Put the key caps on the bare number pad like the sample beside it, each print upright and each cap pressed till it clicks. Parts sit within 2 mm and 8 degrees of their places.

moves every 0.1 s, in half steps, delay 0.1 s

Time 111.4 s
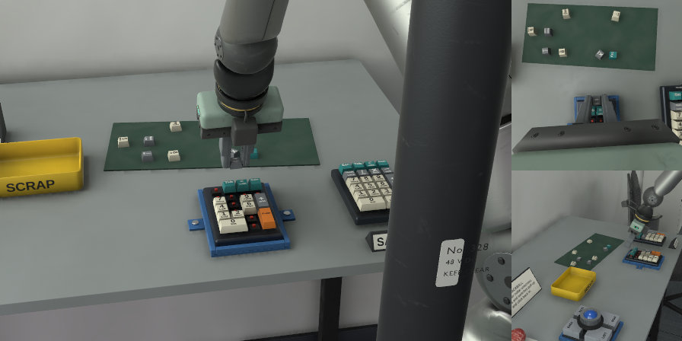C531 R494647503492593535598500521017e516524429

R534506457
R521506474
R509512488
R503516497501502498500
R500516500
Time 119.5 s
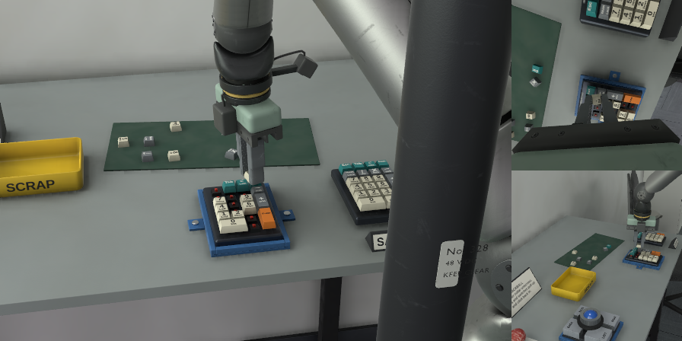C531 R499648496505600504545501411018e506530426

R503506415498532499500
R501506442498522499500
R499506463498514499500
R500510483
R501514496500502500500
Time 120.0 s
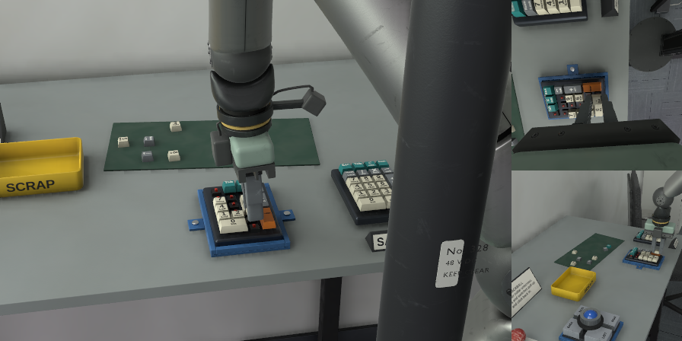C531 R500649475507600501519500402018e504524414

R499516502
R499514502
R500512500
R500508500
R500504500
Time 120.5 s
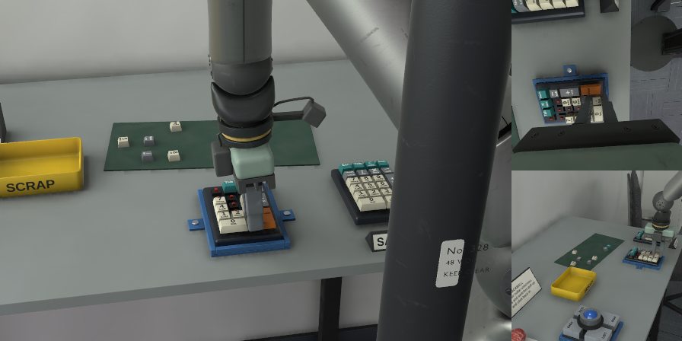C531 R500653475507600501518500402018e502525415

hold
hold
R500500500500500500510
R500500500500500500504
hold
hold
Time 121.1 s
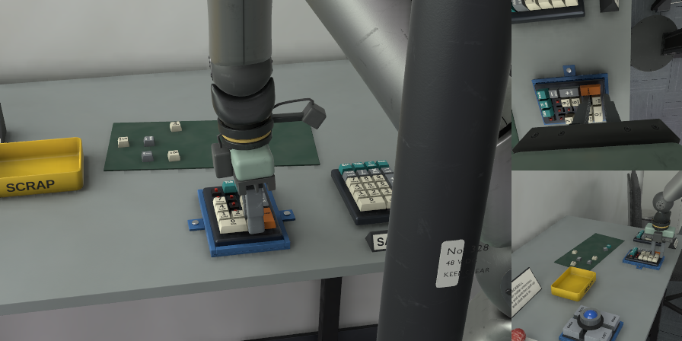C531 R500653475507600501518500402022e502526416

hold
hold
R500488500
R500480500
R508484501
R514494503498500499478
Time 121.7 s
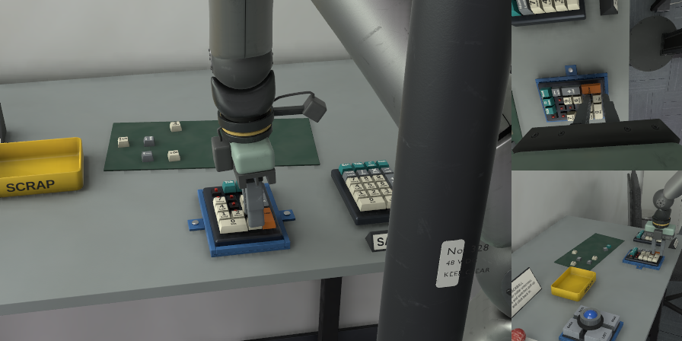C531 R500650475507600501518500402022e503524414

R510498502
hold
R500504500
R502506501
R500508500
